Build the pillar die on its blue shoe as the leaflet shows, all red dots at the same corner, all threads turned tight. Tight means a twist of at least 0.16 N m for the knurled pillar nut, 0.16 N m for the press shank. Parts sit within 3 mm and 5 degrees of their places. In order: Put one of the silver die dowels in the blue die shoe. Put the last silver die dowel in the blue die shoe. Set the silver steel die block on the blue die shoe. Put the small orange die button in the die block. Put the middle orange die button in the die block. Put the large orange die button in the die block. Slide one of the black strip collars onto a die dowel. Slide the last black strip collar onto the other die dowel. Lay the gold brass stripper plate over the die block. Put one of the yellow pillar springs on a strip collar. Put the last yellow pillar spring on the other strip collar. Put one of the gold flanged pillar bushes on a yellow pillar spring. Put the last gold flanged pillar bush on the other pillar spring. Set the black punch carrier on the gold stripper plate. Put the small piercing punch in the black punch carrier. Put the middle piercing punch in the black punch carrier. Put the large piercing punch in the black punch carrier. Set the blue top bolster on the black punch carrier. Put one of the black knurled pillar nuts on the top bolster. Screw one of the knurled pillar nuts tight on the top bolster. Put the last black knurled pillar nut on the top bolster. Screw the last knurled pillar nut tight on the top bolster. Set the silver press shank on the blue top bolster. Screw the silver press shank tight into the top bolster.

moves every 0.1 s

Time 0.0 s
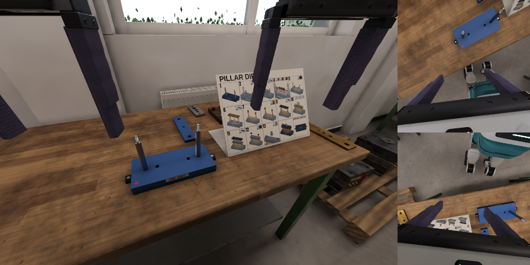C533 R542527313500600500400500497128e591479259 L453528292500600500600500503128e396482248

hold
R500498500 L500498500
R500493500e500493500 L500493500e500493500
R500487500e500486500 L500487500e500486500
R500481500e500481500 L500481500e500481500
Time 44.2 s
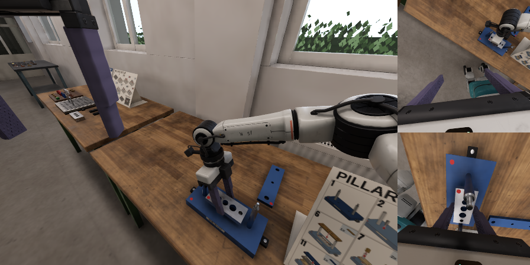C533 R522619319527594479562500578056e568530302 L453528292500600500600500503128e396482248

R499503500
R500503500
R500504500
R500504500
R500503499
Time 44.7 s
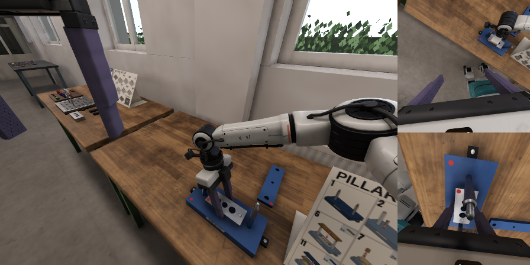C533 R522622319527594479562500578056e567532302 L453528292500600500600500503128e396482248

R500502500
R500501500
hold
hold
R500501499500500500510
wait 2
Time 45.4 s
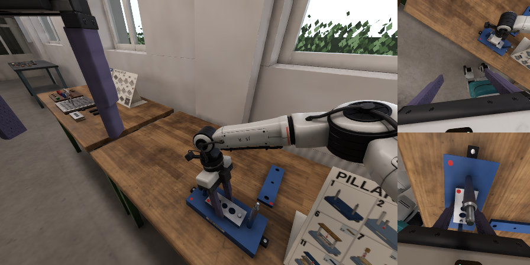C533 R522624319526594479562500578056e567533303 L453528292500600500600500503128e396482248

hold
hold
hold
R501497501
R503489502
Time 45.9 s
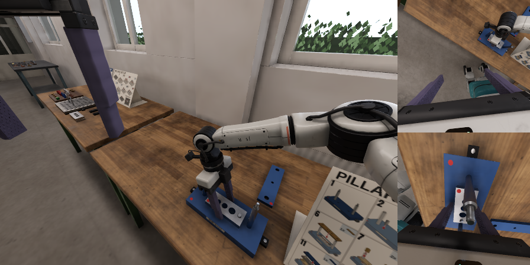C533 R522623319527594479562500578066e567533303 L453528292500600500600500503128e396482248

R508481503500500500497
R518479507501500501500
R531482512501500502500
R545488518501500502500
R554494522502499502495e538493488
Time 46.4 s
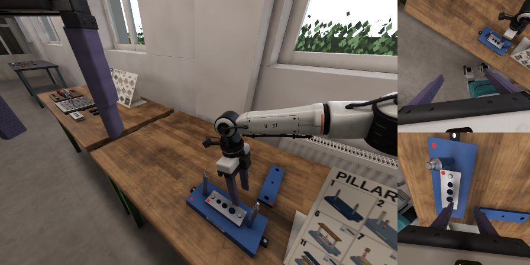C533 R539614326524595481562500578058e580527299 L453528292500600500600500503128e396482248

R558498523502499502500e538496486
R559499523502500502497e537499484
R560499523502500502500
R561500523502499502496
R561500519502499503500
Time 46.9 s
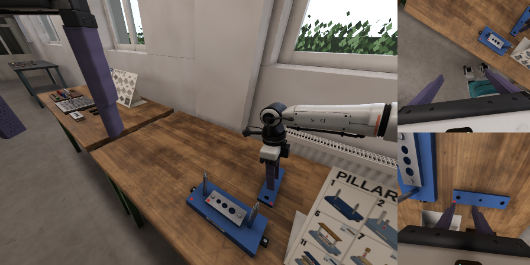C533 R568613338520597484561501579051e599527291 L453528292500600500600500503128e396482248

R562500515503499503497
R563500509503499503500
R563500503503499502496e528503477
R563499496503499502500e528501474
R562499490503499503496e529502469
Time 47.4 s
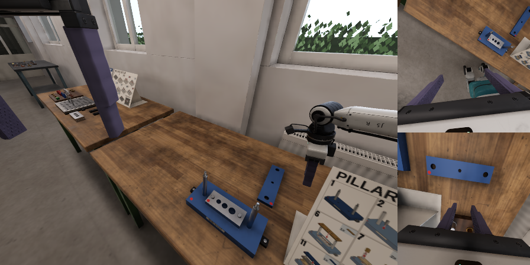C533 R602613341514598489560500580044e615530279 L453528292500600500600500503128e396482248

R561499483503500503500
R558499477502500503497
R555500470502499503500
R553499466502499502496
R550499461502499502500
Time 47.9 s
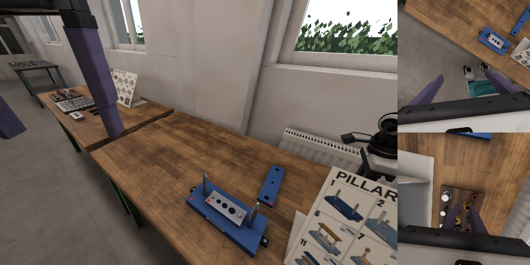C533 R637613326507600494559500581033e630534258 L453528292500600500600500503128e396482248

R548499459502499502497
R547500458502500502500
R547500458502500503497
R546500458501500503500
R543500461501499502500
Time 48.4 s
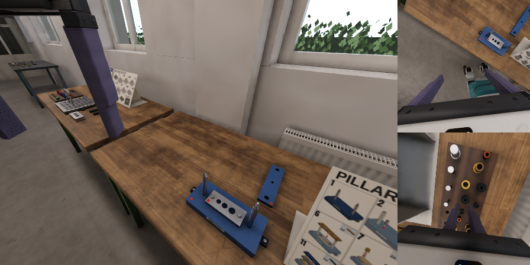C533 R662613303502600499558500582027e637541234 L453528292500600500600500503128e396482249

R535500468501499501500
R527501475501500501500
R516504486
R507507494
R503508498
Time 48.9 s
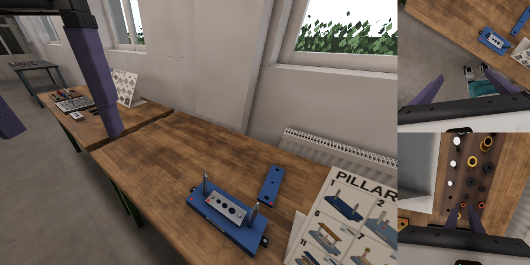C533 R672614294500600500557500582027e638544227 L453528292500600500600500503128e396482248

R501507499
hold
hold
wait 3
R500500501
hold
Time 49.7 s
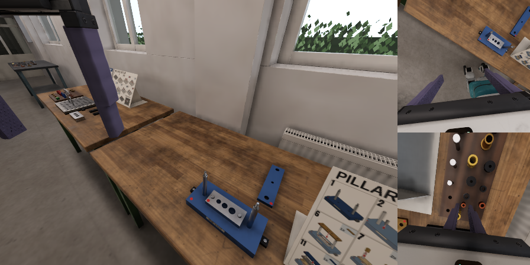C533 R673616294500600500557500582027e638544227 L453528292500600500600500503128e396482248

hold
R500509499
R500516499
R500518500
R500515500500500500473
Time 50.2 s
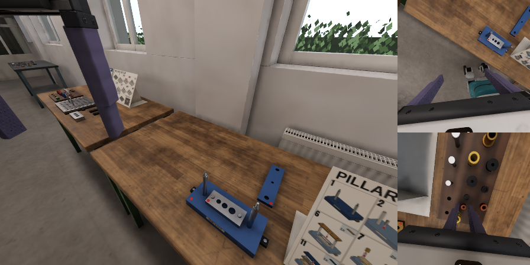C533 R673621294500600500557500582027e638544228 L453528292500600500600500503128e396482248

R500509500
hold
hold
hold
hold
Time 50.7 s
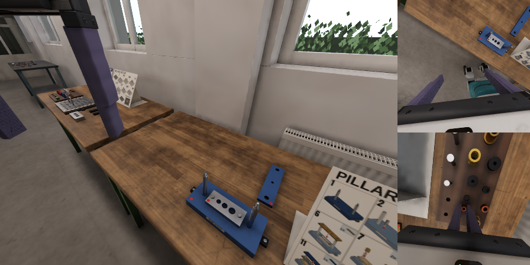C533 R673624294500600500557500582014e638544228 L453528292500600500600500503128e396482248

R500498500
R500490500
R498481502
R493474506
R487470512
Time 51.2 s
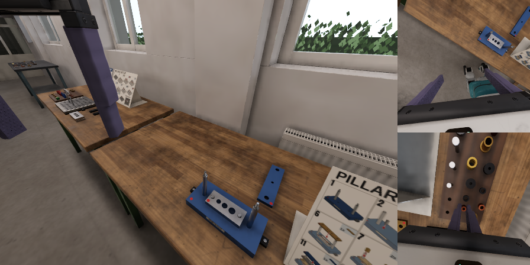C533 R671615295500600500557500582014e638544228 L453528292500600500600500503128e396482248

R478475520
R469483528
R461492535
R456498540e496487529
R453501542e494484534 Le499498500
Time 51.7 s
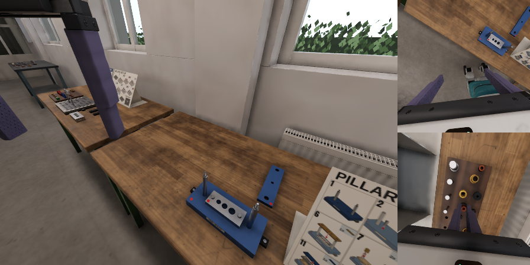C533 R654609311501600499557500582014e637540238 L453528292500600500600500503128e396482248

R453501543
R453501542
R452502540
R450501538e483488538
R447501535
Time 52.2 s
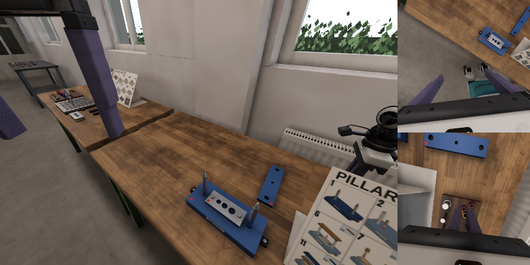C533 R627610333500600499557500582014e629532259 L453528292500600500600500503128e396482248

R444500529
R442501523
R440501518
R438501512
R437501505e481492521
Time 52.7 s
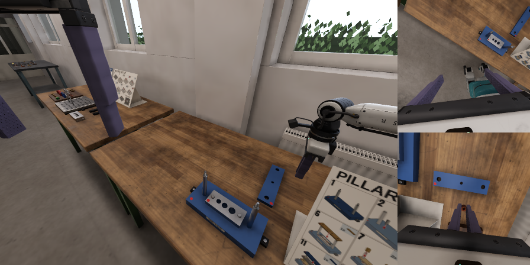C533 R591610345501600500557500582014e619529275 L453528292500600500600500503128e397482248

R438501500
R438501494
R438502488
R439501484
R440500481e479493515
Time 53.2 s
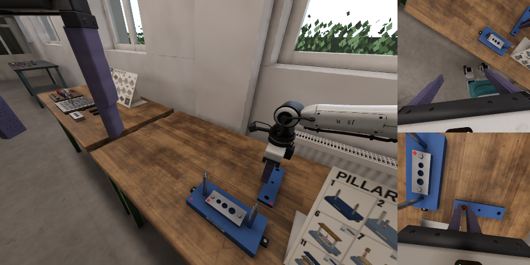C533 R557611339501600500557500582014e608526285 L453528292500600500600500503128e396482248

R440500479e476492516
R441501479e472493517
R441502480e469494517
R444501480
R451500482
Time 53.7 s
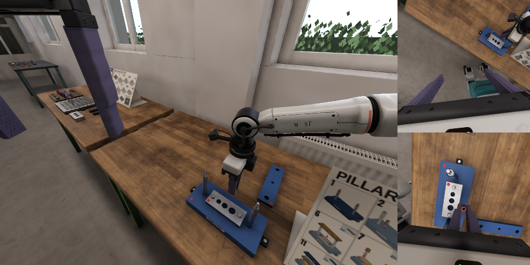C533 R526611327501600500557500582014e591522294 L453528292500600500600500503128e397482248

R461501486
R475504492
R487506496
R495507498
R499506499500499501500
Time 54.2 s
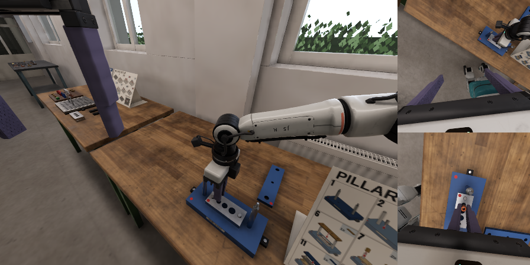C533 R516614324500600500557500582014e583523298 L453528292500600500600500503128e396482248

R500505500
R500503501500500500500
hold
hold
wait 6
R501504499496500503500
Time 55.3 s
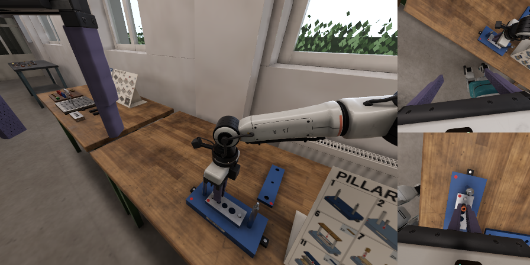C533 R516615324500600500557500582014e583524298 L453528292500600500600500503128e396482248

R501508498492500506500
R501509499491500507500
R500506500491500506500
R500505500495500504500
R500504500
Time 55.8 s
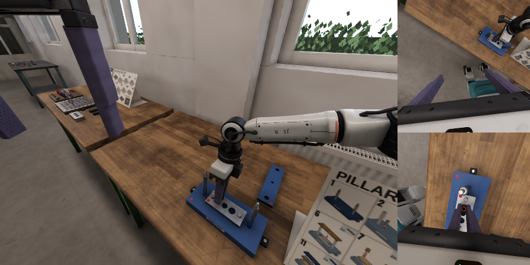C533 R516619324490598486556518581014e586531298 L453528292500600500600500503128e396482248

R500502501500500500500
R500502501
R501502501
hold
R501501501502500499500
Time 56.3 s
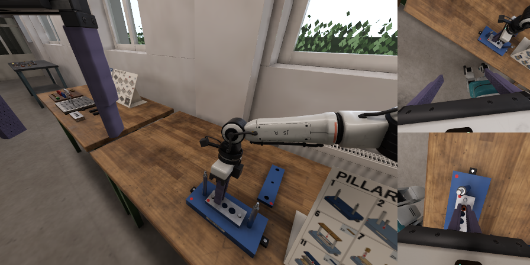C533 R517619324490598485556518581014e586532298 L453528292500600500600500503128e396482248

R500501501503500497500
R500501501505500496500
R500501500507500495500
R500501499508500495500
R500501499507500495500
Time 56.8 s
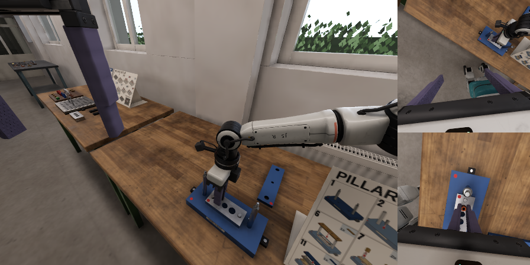C533 R517620324497600496557505582014e584528298 L453528292500600500600500503128e396482248

R500501499504500497500
hold
hold
R500500500
R500500500500500500510
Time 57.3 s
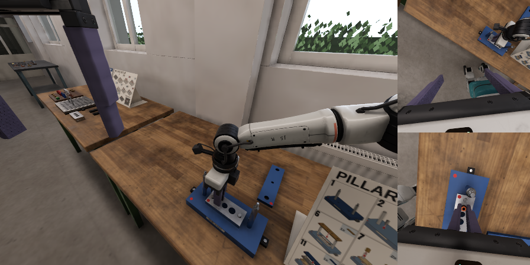C533 R517620324500600500557500582014e583527299 L453528292500600500600500503128e396482248

R500500500500500500508
hold
hold
hold
hold
R500499500e498497500
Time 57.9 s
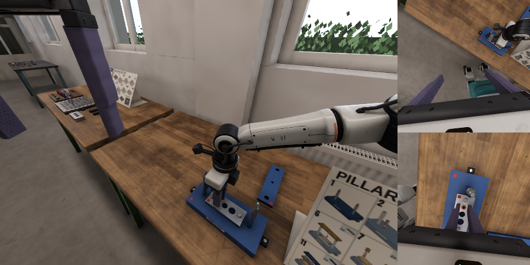C533 R517620324500600500557500582022e583527299 L453528292500600500600500503128e396482248

R504494502e502493498
R510488506
R522488513
R533491520
R542494527
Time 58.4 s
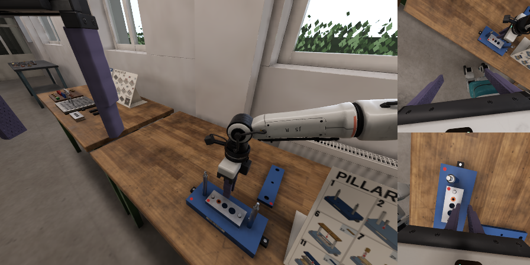C533 R528615331499600500557500582022e589525296 L453528292500600500600500503128e396482248

R548496531
R552498532
R553499531500500499503
R554499527
R556498524e516502490
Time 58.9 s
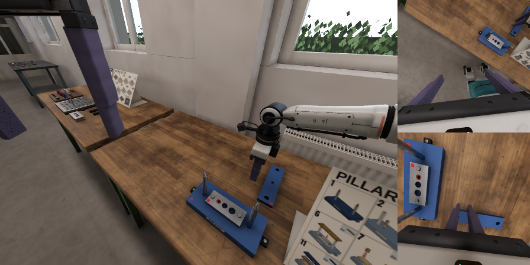C533 R556614347499600499557501582022e600528291 L453528292500600500600500503128e396482248

R558498518
R559498513
R560499506
R560498500
R560498493
